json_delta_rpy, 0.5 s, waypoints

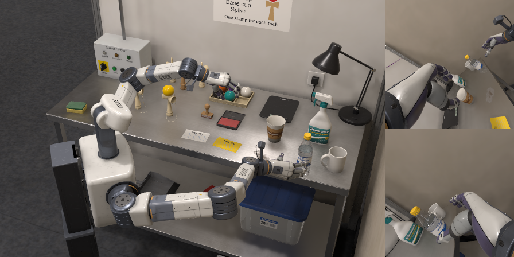R 797 -68 158, 76 58 -29, 61 -79 0, 96, tips 15 -9 124, 21 103 125, 4 102 126, -12 103 122, -28 102 104. L 620 237 328, 50 -3 -87, -73 52 -44, 56, tips 15 -11 125, 24 -82 126, 6 -83 125, -10 -40 66, -22 -39 59. Base. Camera -39 -1493 1504, 22 78 -59, 96 -28 -2

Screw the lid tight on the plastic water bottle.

{"done": true}
